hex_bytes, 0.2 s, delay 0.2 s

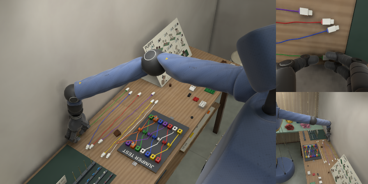R -345 1429 1129, -7 100 5, -58 0 -82, 16, tips 0 -20 158, 15 18 160, -15 18 160. Base. Camera 1445, -1 69 72, 100 1 0

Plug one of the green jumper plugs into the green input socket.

8D5803800800800800ED98007F78028007F9809800801806800800800
